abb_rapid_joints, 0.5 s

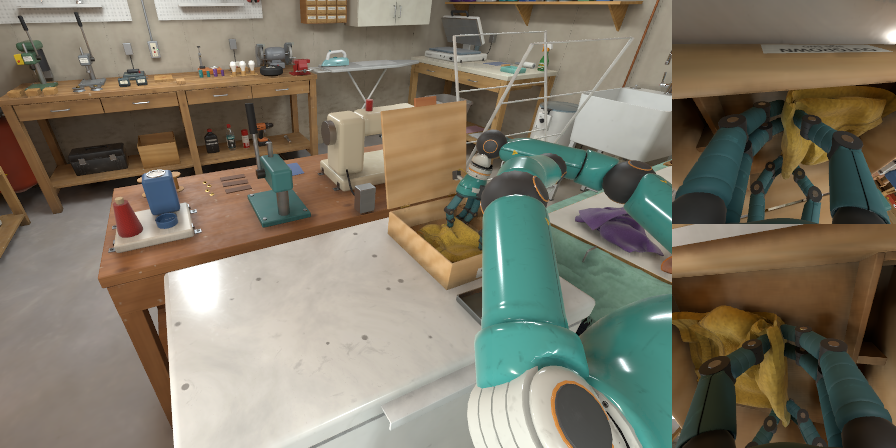R joints 113 59 -70 71 -79 85 -52, 641 -178 887, 5 22 -97, 0 -98 -22, 5, tips 0 -20 145, 12 2 145, -12 2 146. L joints 148 -2 -110 46 -61 83 158, 520 -178 888, 24 22 -95, 2 97 23, 4, tips 0 16 146, 12 -5 147, -12 -3 148. Torso joints 356. Base. Camera -3 492 1424, 77 -35 -53, -42 -91 0
T_ROB_R: MoveAbsJ [113.0,59.1,-69.7,71.2,-78.7,85.5,-51.6], vmax, fine, tool0;
T_ROB_R: g_MoveTo 5.1;
T_ROB_R: Set_thumb [0.0,-20.3,145.2];
T_ROB_R: Set_index [11.5,1.8,145.5];
T_ROB_R: Set_middle [-11.5,1.9,145.5];
T_ROB_L: MoveAbsJ [147.9,-1.6,-109.9,45.6,-61.3,83.3,157.7], vmax, fine, tool0;
T_ROB_L: g_MoveTo 3.6;
T_ROB_L: Set_thumb [0.0,16.4,146.1];
T_ROB_L: Set_index [11.5,-5.1,147.0];
T_ROB_L: Set_middle [-11.5,-3.4,147.6];
Set_torso [355.8];
Set_base [0.0,0.0,0.0];

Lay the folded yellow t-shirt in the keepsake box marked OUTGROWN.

T_ROB_R: MoveAbsJ [112.5,59.5,-69.7,71.2,-78.8,85.2,-52.1], vmax, fine, tool0;
T_ROB_R: g_MoveTo 0.0;
T_ROB_R: Set_thumb [0.0,2.2,135.6];
T_ROB_R: Set_index [11.5,-13.3,137.6];
T_ROB_R: Set_middle [-11.5,-12.2,137.7];
T_ROB_L: MoveAbsJ [147.4,-2.3,-109.7,44.5,-61.3,83.0,157.0], vmax, fine, tool0;
T_ROB_L: g_MoveTo 0.0;
T_ROB_L: Set_thumb [0.0,-8.7,133.9];
T_ROB_L: Set_index [11.5,13.2,137.6];
T_ROB_L: Set_middle [-11.5,17.0,137.1];
Set_base [0.0,0.2,0.0];
